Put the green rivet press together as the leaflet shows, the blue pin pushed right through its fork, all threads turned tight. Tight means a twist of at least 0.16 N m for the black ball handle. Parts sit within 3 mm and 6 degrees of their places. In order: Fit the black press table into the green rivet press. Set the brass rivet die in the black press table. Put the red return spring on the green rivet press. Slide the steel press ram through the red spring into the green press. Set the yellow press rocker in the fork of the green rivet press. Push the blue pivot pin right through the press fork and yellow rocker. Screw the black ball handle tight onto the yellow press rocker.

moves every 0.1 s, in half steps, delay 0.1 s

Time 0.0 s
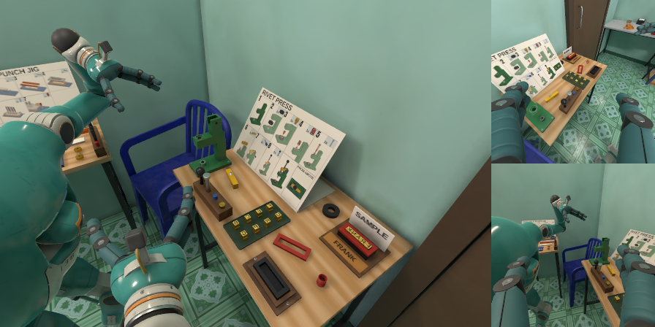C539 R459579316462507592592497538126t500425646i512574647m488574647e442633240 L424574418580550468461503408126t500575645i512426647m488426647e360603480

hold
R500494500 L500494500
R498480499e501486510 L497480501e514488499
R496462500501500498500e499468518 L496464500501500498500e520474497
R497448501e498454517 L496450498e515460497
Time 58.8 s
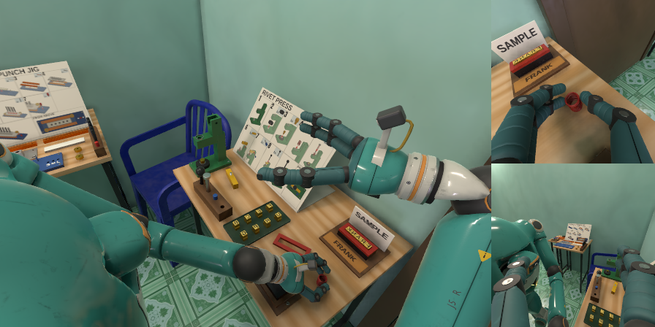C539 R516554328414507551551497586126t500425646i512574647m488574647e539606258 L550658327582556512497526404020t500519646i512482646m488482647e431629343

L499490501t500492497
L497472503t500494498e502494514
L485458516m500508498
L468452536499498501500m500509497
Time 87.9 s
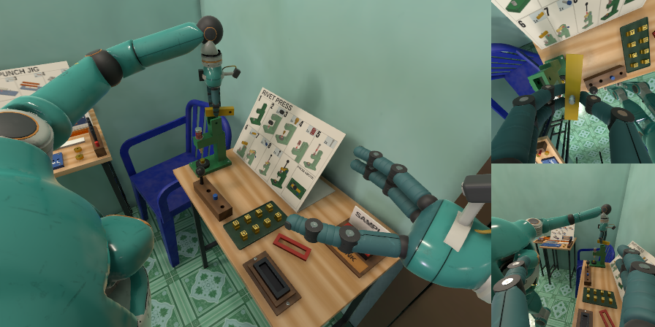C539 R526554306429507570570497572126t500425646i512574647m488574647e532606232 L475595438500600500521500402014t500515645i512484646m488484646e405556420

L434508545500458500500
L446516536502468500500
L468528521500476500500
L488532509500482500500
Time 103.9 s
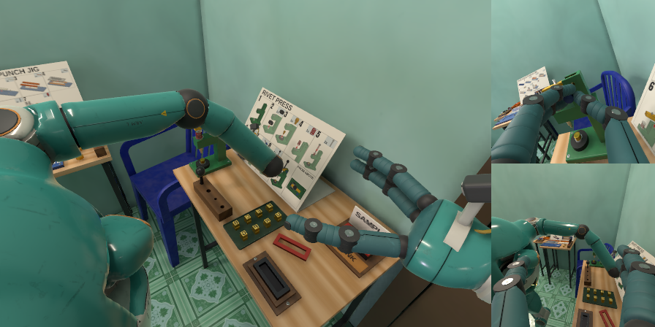C539 R526554306429507570570497572126t500425646i512574647m488574647e532606232 L482619440437496578566550556000t500508645i512496645m488486646e466568386

L489500515
L491500514
L496500509
hold
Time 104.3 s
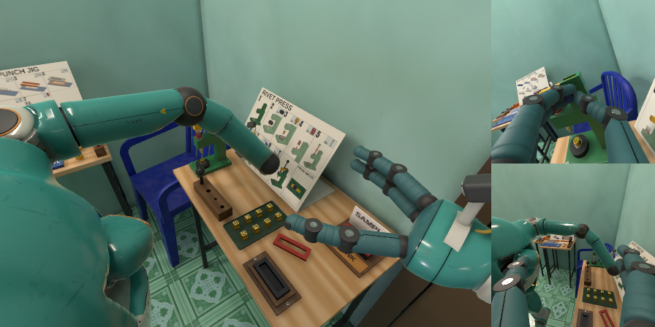C539 R526554306429507570570497572126t500425646i512574647m488574647e532606232 L480619444437496578567550556000t500508644i512496645m488486646e465567387

hold
hold
L493500508
L487500515
L486500519
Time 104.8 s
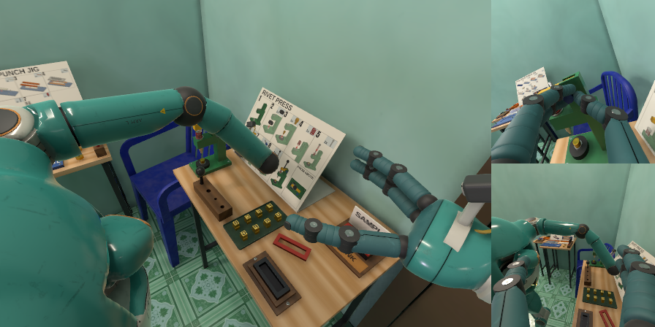C539 R526554306429507570570497572126t500425646i512574647m488574647e532606232 L480619445437496578567550556000t500508644i512496645m488486646e464567388

L486500519500498500500
L489500515
L492502510t500488494i500497501m500520491
L493502508t500486493i500499500m500521489
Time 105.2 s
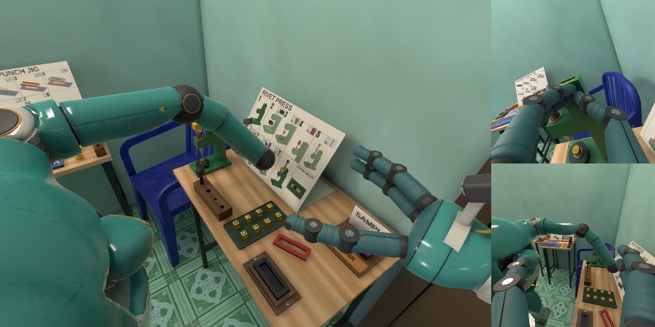C539 R526554306429507570570497572126t500425646i512574647m488574647e532606232 L477619448437496578566550556000t500508644i512496645m488485646e463567390

L494500509t500485492i500501499m500523488
Lt500484492i500502500m500524488
L493500508
Lm500523489
hold
Lt500488495i500501500m500518492
L491500508t500496499m500507498
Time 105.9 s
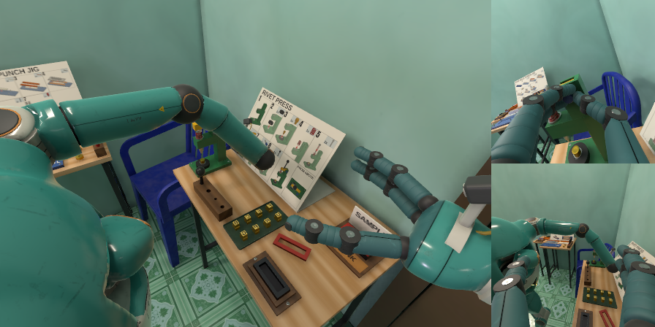C539 R527554305429507570570497572126t500425646i512574647m488574647e532606232 L477619449437496578566550556000t500507644i512496645m488485646e463567390

Lt500501500i500499500m500499500
L490500510t500502500i500498500m500498500
Lt500504500i500496500m500498499
Lt500505500i500494500m500497499
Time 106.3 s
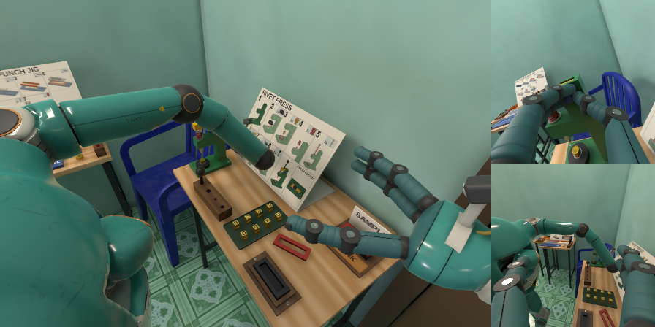C539 R527554305429507570570497572126t500425646i512574647m488574647e532606232 L477619449437496578566550556002t500507643i512495645m488482647e463567390

Lt500518502i500482501m500488500
Lt500528503i500474502m500479500
L497502505t500534503i500471501m500484500
L507502492t500534503i500483501m500494500
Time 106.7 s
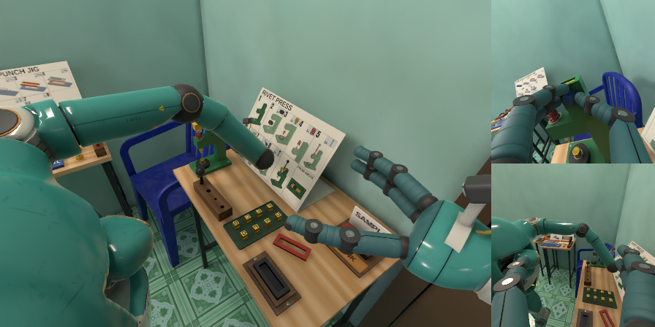C539 R526554305429507570570497572126t500425646i512574647m488574647e532606232 L476619449437496578566550556021t500514641i512481646m488472646e462567391

L515502483501500496500t500528501i500495500m500503500
L519500473508500480500t500500501i500502501
L515496474516500462500t500489501
L509496476520500451500t500487501m500502500e498470502
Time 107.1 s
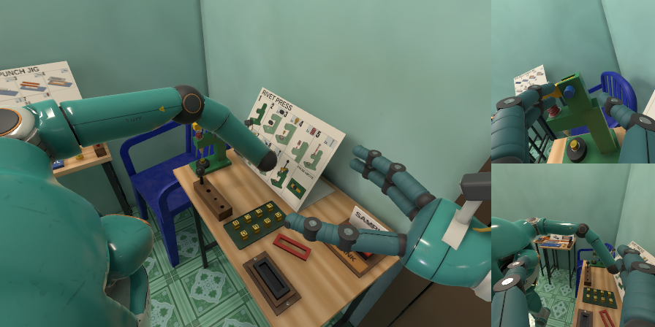C539 R526554306429507570570497572126t500425646i512574647m488574647e532606233 L479620445437499577569544557063t500546644i512466646m488467646e463567389

L506496478521498444500i500501500e495464505
L500496480524494440500e488462513
L495496478525492435500t500498500e484462520
L493496479525490435500e478462523
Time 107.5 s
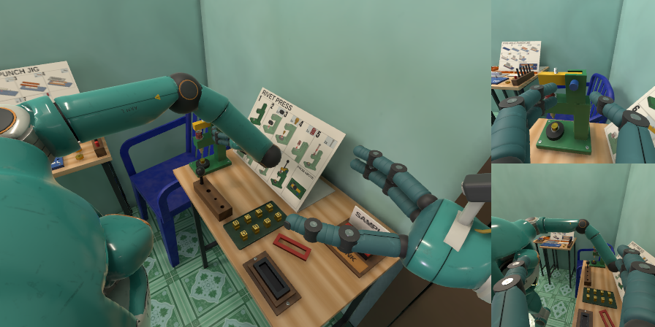C539 R526554306429507570570497572126t500425646i512574647m488574647e531606232 L480619440437512577578503563049t500534645i512468647m488468646e462560391

L494492481525486433500e476462521
L492498481525482435500e476468521
L492498483525480435500e474470522
L490500484523478436500e472474522
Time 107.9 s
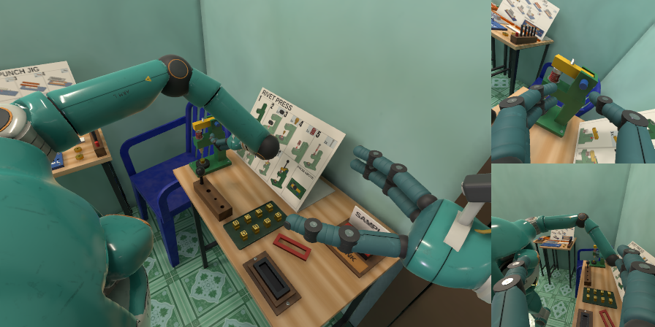C539 R526554306429507570570497572126t500425646i512574647m488574647e531606232 L479618435440529574560455566047t500533645i512468647m488468646e457551396

L493494485523476436500
L490500484522472438500
L490502484522468440500
L491498486522466440500
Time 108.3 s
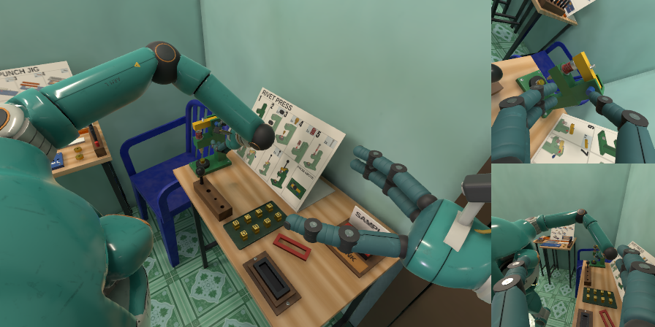C539 R526554306429507570570497572126t500425646i512574647m488574647e531606232 L477618432444545569517424563047t500532645i512468647m488468646e451546401

L491498486520466441500
L489500486518464441500e465482520
L489502488517460443500e467482517
L491502488517456445500e465486518
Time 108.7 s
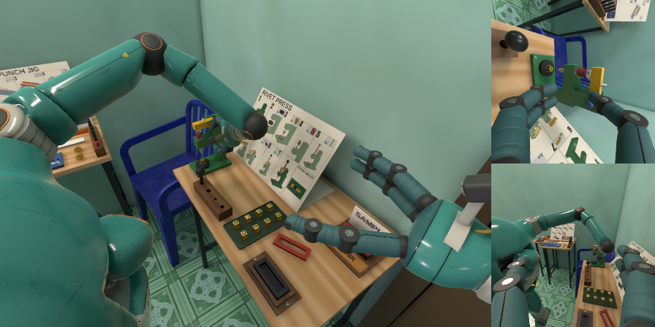C539 R526554306429507570570497572126t500425646i512574647m488574647e531606232 L475618428449559563465419548047t500532645i512468647m488468646e443542405

L489502488515456446500e463490518
L489502488513454448500
L489502486512450450500
L487504486512448450500
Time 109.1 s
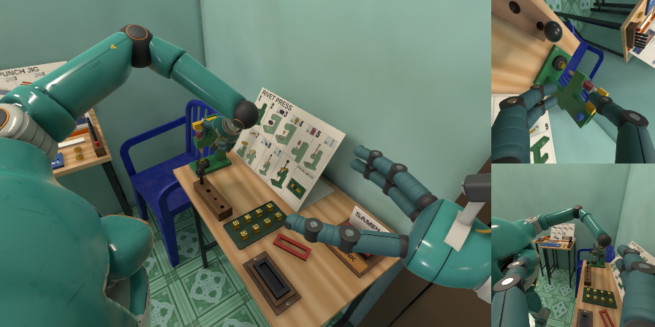C539 R526554306429507570570497572126t500425646i512574647m488574647e532606232 L473618425456572554424439520047t500532645i512468647m488468646e435540409

L487504488510448453500
L487504488509446455500
L487504488507444456500e457492511
L488504490505444458500
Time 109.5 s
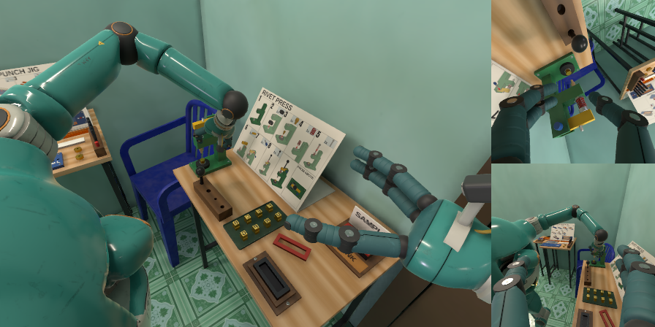C539 R526554306429507570570497572126t500425646i512574647m488574647e531606232 L471619422464582544407470480047t500532645i512468647m488468646e425539413

L487504488504442460500
L487508488502440463500
L488508490502438463500
L485508489501436465500
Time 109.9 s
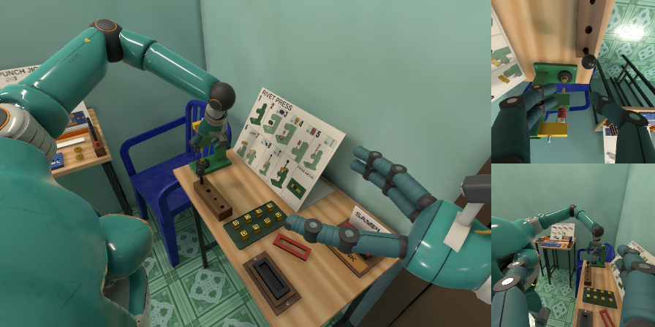C539 R526555306429507570570497572126t500425646i512574647m488574647e531606232 L468621419473591533420498440047t500532645i512468647m488468646e416539415

L483506487497436468500e454496506
L485508489496436470500
L485508489494436471500
L483508489492436473500
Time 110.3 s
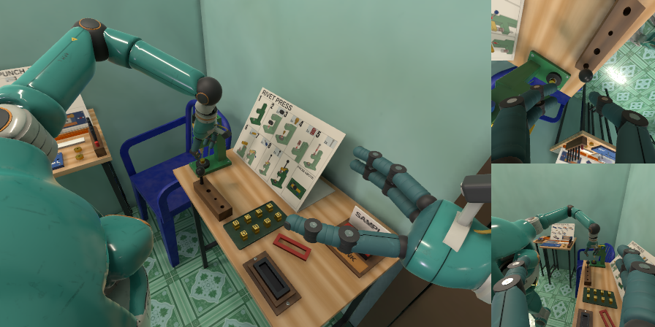C539 R526555306429507570570497572126t500425646i512574647m488574647e532606232 L465622416483596520460512409047t500532645i512468647m488468646e406539417

L483514489491436477500
L488518492490438480500
L491520494488442482500
L493522495489448486500
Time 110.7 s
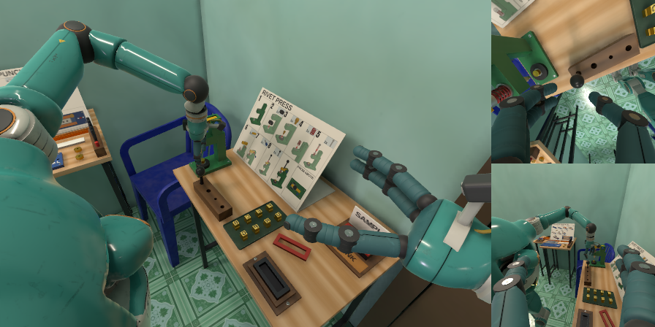C539 R526554306429507570570497572126t500425646i512574647m488574647e532606232 L462625414493599508509509401047t500532645i512468647m488468646e396540417

L496524499490456490500e485500499
L498522500494474493500
L498520500
L498516498
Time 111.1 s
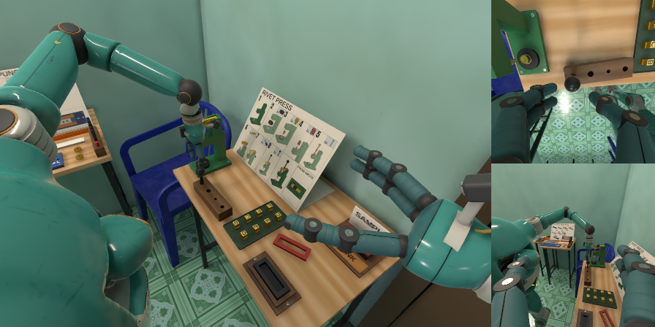C539 R526554306429507570570497572126t500425646i512574647m488574647e531606232 L462630413500600500541500409047t500532645i512468647m488468646e392541417

L500508498
hold
hold
hold
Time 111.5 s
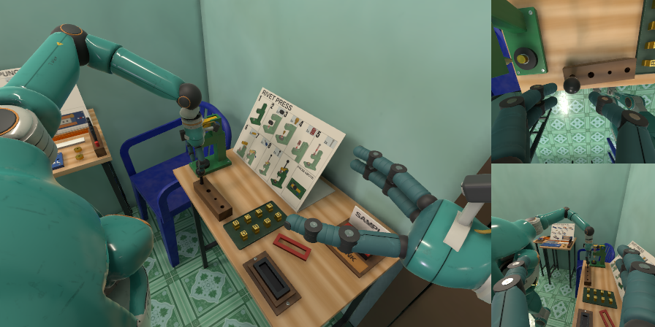C539 R526554306429507570570497572126t500425646i512574647m488574647e531606232 L461632413500600500540500409047t500532645i512468647m488468646e393542417

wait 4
L503514503498500500500
L503526505
L503532503
L502530500
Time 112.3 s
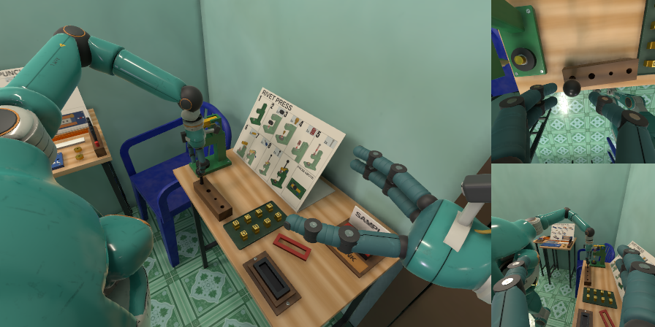C539 R526554306429507570570497572126t500425646i512574647m488574647e531606232 L462635413500600499540499409047t500532645i512468647m488468646e394543418

L500524500
L498516500
L500510500
L500506500
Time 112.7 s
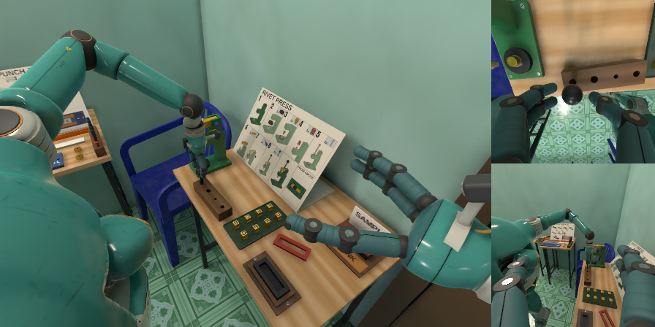C539 R526554306429507570570497572126t500425646i512574647m488574647e531606232 L462640413500600499541499409047t500532645i512468647m488468646e396545418

L500504500
hold
hold
hold
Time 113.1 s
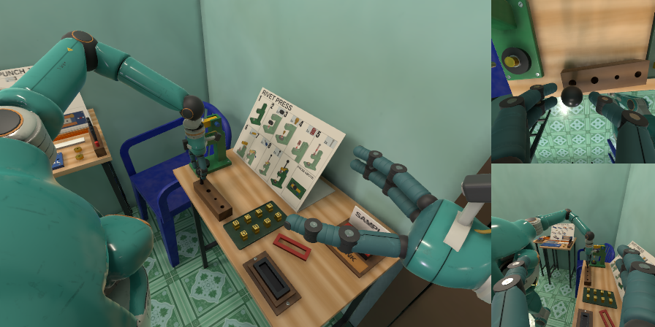C539 R526554306429507570570497572126t500425646i512574647m488574647e531606232 L462641413500600499541499409047t500532645i512468647m488468646e396545418

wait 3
Lt500492500i500509500m500508500
Lt500488500i500512500m500512500
Lt500488500i500512500m500512500
Lt500498500i500501500m500501500
Lt500494498i500505499m500504499
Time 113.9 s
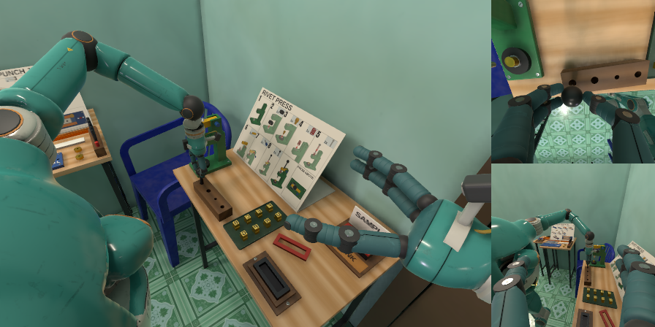C539 R526554306429507570570497572126t500425646i512574647m488574647e531606232 L462641413500600499541499409027t500522646i512479647m488478647e396545418

Lt500486494i500511496m500510496
Lt500479491i500517494m500517494
Lt500481492
L502490498t500481492i500516494m500516495
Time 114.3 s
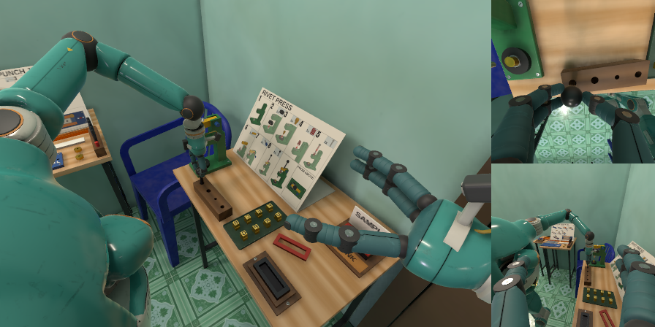C539 R526554306429507570570497572126t500425646i512574647m488574647e531606232 L462641413500600499541499409024t500520644i512480646m488479646e396545418

L502472498
L500456500
L500448500500498500500
L501442504500494500500
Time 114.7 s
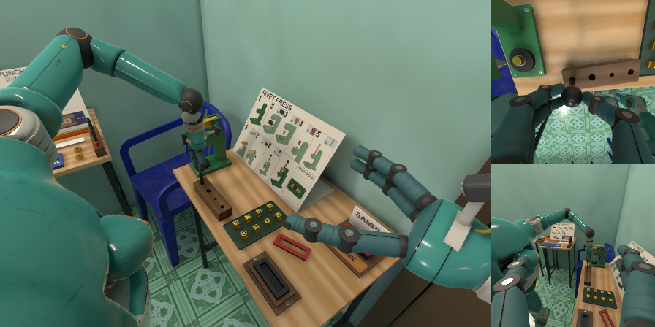C539 R526554306429507570570497572126t500425646i512574647m488574647e531606232 L462635413500600499541499409024t500520644i512480646m488479646e394544418

L500432510498486500500
L499422523498476500500
L500414539500468500500
L502408549500462500500e488474492
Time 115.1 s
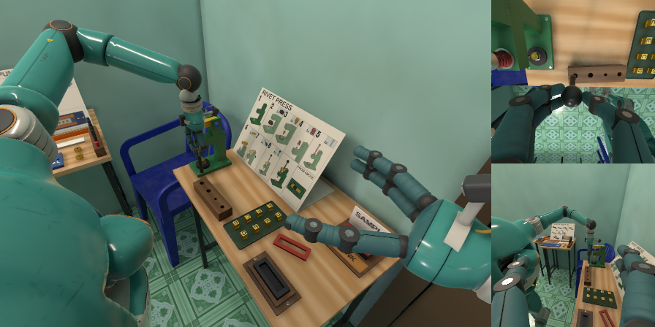C539 R526554306429507570570497572126t500425646i512574647m488574647e531606232 L462619417500600499553499415024t500520644i512480646m488479646e390539416

L501406553500458500500e496476491
L501406553500458500500e501482494
L501410553498456500500e509484496
L502410557498456502500e518482496
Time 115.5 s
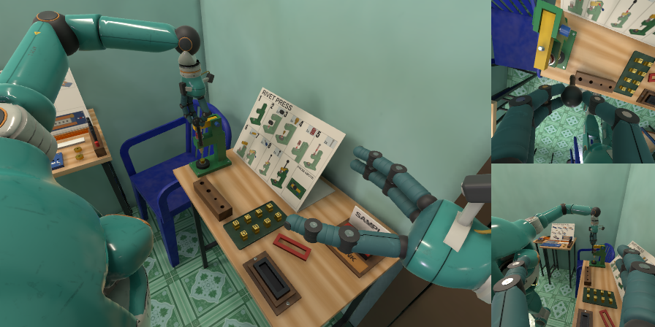C539 R526555306429507570570497572126t500425646i512574647m488574647e531606232 L462598429501600499577499436024t500520644i512480646m488479646e388535415

L502410559500458502500e526482497
L501424561500464502500e532484497
L501442563500472500500e535486499
L501468553502478500500
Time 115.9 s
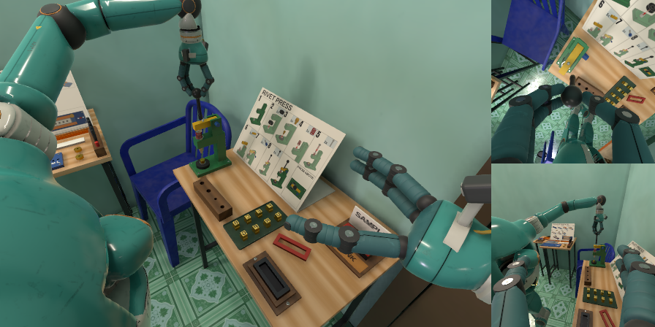C539 R526555306429507570570497572126t500425646i512574647m488574647e531606232 L463580442500600498592499461024t500520644i512480646m488479646e393531414

L501504535502484502500
L502524518502492502500
L500524508
L498518500
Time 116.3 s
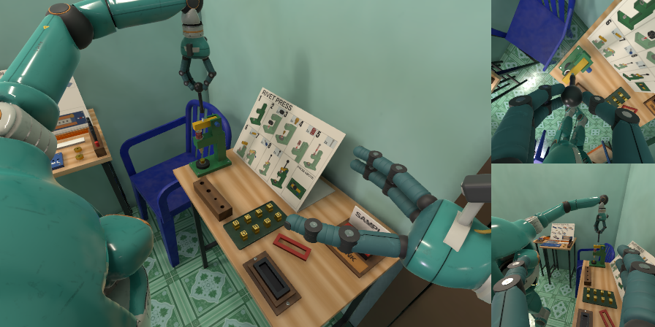C539 R526554306429507570570497572126t500425646i512574647m488574647e531606232 L463581449500600499595500470024t500520644i512480646m488479646e397531414

L500510498
L500504500
hold
hold
hold
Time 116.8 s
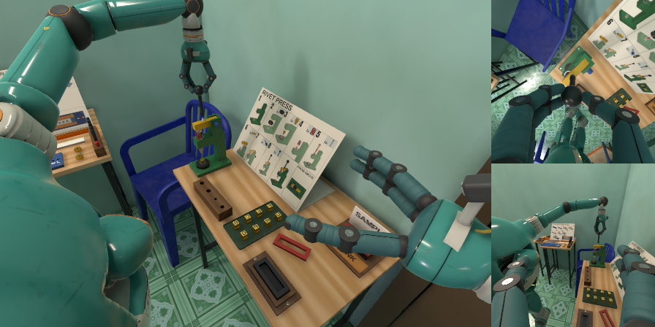C539 R526554306429507570570497572126t500425646i512574647m488574647e531606232 L463583449500600499595500470024t500520644i512480646m488479646e397532414

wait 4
L502508500498500500500
L502516500497500503500
L502518500
L500514500
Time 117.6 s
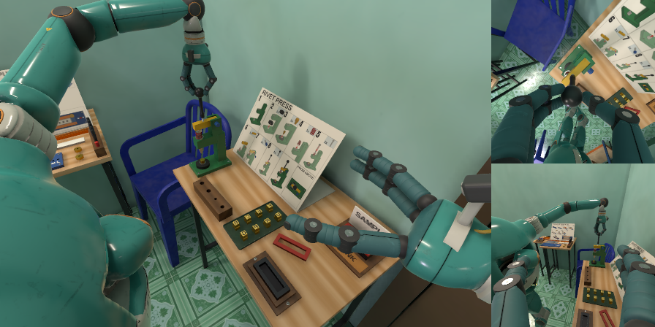C539 R526554306429507570570497572126t500425646i512574647m488574647e531606232 L463585449499600497595500470024t500520644i512480646m488479646e398532415

L500514500
L500514500
hold
hold
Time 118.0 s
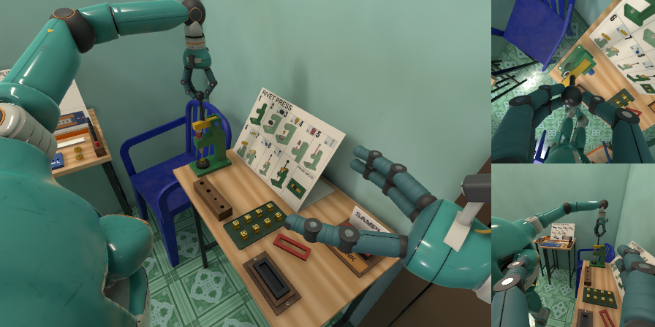C539 R526554306429507570570497572126t500425646i512574647m488574647e531606232 L463588449499600497595500470024t500520644i512480646m488479646e398533415

hold
L500504498500546500500t500478491i500518494m500518494
L500504498498594500500m500519493
L498504498498610500500t500477490e498502500
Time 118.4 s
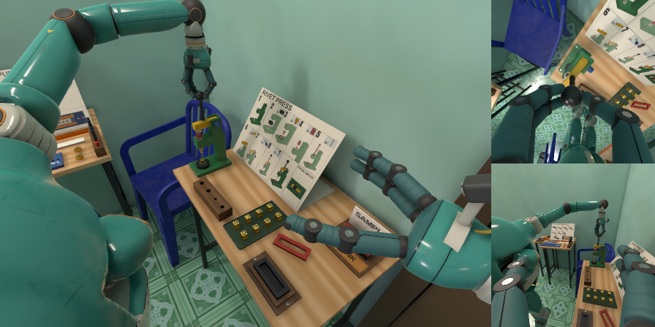C539 R526554306429507570570497572126t500425646i512574647m488574647e531606232 L464588449499600498586500449023t500520644i512480646m488480646e397533415

L498502498500612500500i500518493
L498502498500612500500
L498502498498612500500
L498502498498610500500e496502501
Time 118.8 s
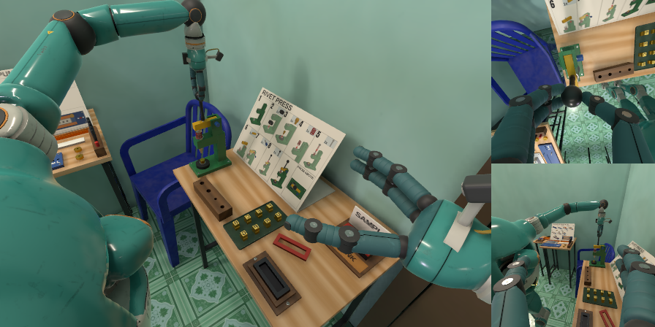C539 R526554306429507570570497572126t500425646i512574647m488574647e531606232 L463588449498600499519500402023t500520644i512480646m488480646e397534415

L496502501500610500500
L496502501500612500500
L498502500498610500500
L498502500498610502500e498502500
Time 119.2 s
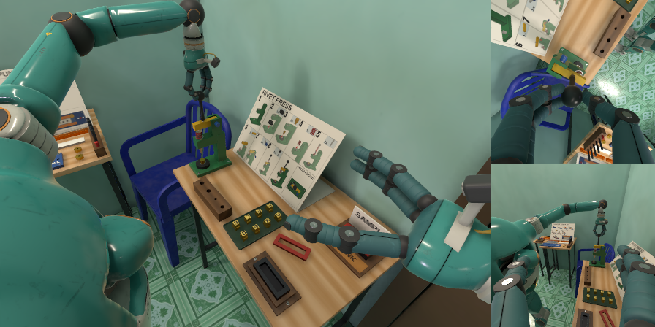C539 R526554306429507570570497572126t500425646i512574647m488574647e532606232 L463588449499600501440500420023t500520644i512480646m488480646e396535416

L498502502498610500500
L498502502498610500500
L498502502500610500500e496500501
L500502502500610500500
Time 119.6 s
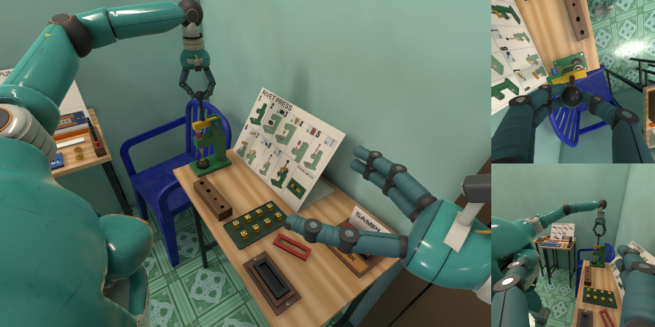C539 R526554306429507570570497572126t500425646i512574647m488574647e531606232 L462588449500600501400500491023t500520644i512480646m488480646e395536416

L501502504498610500500
L501502504498610500500
L502502502500610500500
L502502502500610500500e502498500
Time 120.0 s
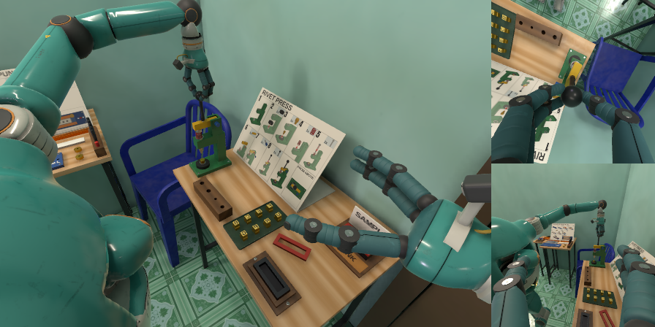C539 R526554306429507570570497572126t500425646i512574647m488574647e531606232 L462588449502600500427501568023t500520644i512480646m488480646e394537416

L502502502500610502500
L502500502500610500500
L502500502498610500500
L504500501498610500500
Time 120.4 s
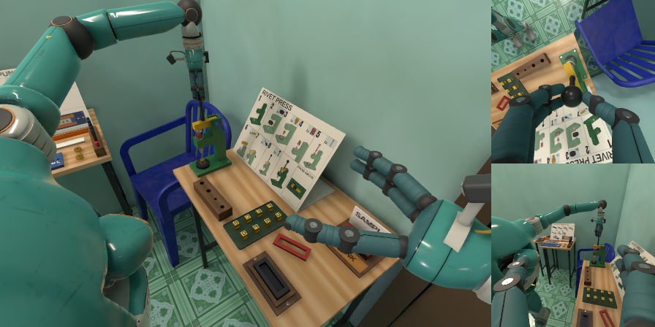C539 R526555306429507570570497572126t500425646i512574647m488574647e531606232 L463588450502600499501501600023t500520644i512480646m488480646e395537416

L504500499500610500500e506500501
L503500497500610500500
L502500498500604500500
L502500500500564500500
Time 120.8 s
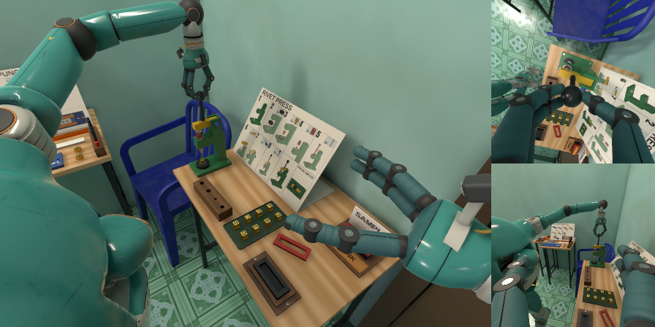C539 R526554306429507570570497572126t500425646i512574647m488574647e531606232 L463588449501600498575501566023t500520644i512480646m488480646e396538417

L500500500500522502500
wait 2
L500502500t500483493i500514495m500514495
Lt500494498i500505499m500505499
Lt500501500i500499500m500499500
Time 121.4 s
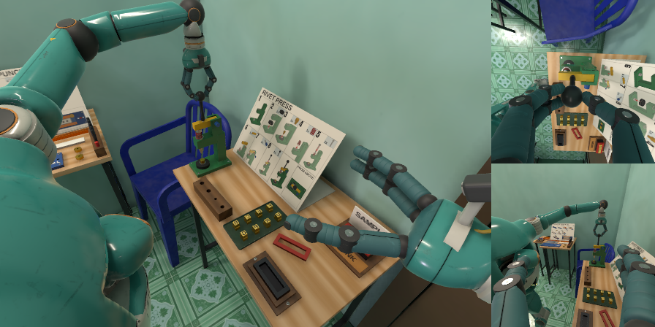C539 R526554306429507570570497572126t500425646i512574647m488574647e531606232 L463588449500600498586501551024t500520644i512480646m488480646e397539417

Lt500502500i500498500m500498500
Lt500503500i500497500m500497500
Lm500497500
L500500500t500502500i500498500
Lm500499500
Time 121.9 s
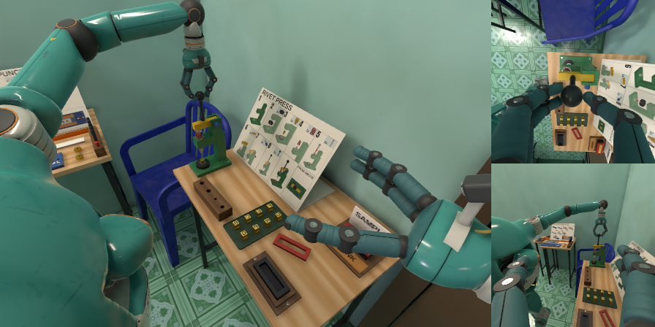C539 R526554306429507570570497572126t500425646i512574647m488574647e531606232 L463588449500600498586501551031t500524645i512476646m488476646e397539417

L500498500500492500500t500501500
L500500502500452500500t500502500i500498500m500499500
L498500502500410498500e493492497
L498500500502390500500t500502501
